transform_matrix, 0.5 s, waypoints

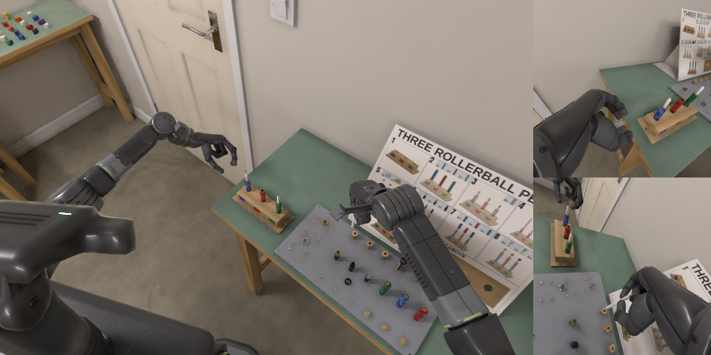R 493 -307 138, 2 1 -100, 92 39 2, 0, tips 18 36 106, 19 54 108, 7 44 69, -10 41 61, -21 40 55. L 615 89 59, -37 -56 -74, -84 54 1, 30, tips 15 -25 124, 23 -69 125, 6 -69 125, -10 -40 66, -21 -39 60. Base. Camera 17 -259 868, 57 21 -79, 29 -96 -5
right matrix: -0.393 0.919 0.020 0.493 0.919 0.393 0.013 -0.307 0.004 0.023 -1.000 0.138; gripper: 0.000; thumb: 0.018 0.036 0.106; index: 0.019 0.054 0.108; middle: 0.007 0.044 0.069; ring: -0.010 0.041 0.061; little: -0.021 0.040 0.055
left matrix: -0.402 -0.839 -0.368 0.615 -0.626 0.545 -0.557 0.089 0.668 0.006 -0.744 0.059; gripper: 0.030; thumb: 0.015 -0.025 0.124; index: 0.023 -0.069 0.125; middle: 0.006 -0.069 0.125; ring: -0.010 -0.040 0.066; little: -0.021 -0.039 0.060
base: 0.000 0.000 0.000

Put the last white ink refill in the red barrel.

right matrix: -0.391 0.915 -0.098 0.540 0.920 0.389 -0.040 -0.111 0.001 -0.106 -0.994 0.166; thumb: 0.018 0.038 0.105; index: 0.019 0.052 0.107; little: -0.021 0.040 0.056
left matrix: -0.402 -0.838 -0.368 0.615 -0.626 0.545 -0.557 0.089 0.668 0.007 -0.744 0.059; thumb: 0.015 -0.024 0.124; middle: 0.006 -0.070 0.125; ring: -0.010 -0.040 0.067; little: -0.022 -0.039 0.060
